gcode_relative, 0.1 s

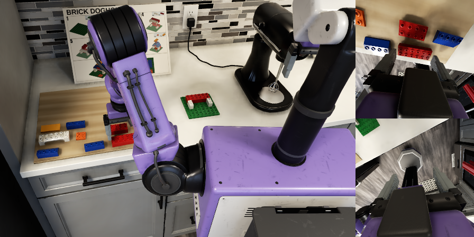R 361 -149 326, 0 0 -100, 0 -100 0, 94. L 370 373 54, 0 0 -100, 26 -96 0, 94. Base. Camera -325 270 795, 72 -7 -69, -4 -100 7

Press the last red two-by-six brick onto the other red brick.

T2 G91 G1 X-0.4 Y0.1 Z-3.3 A0.0 B0.0 C0.0 S94.0
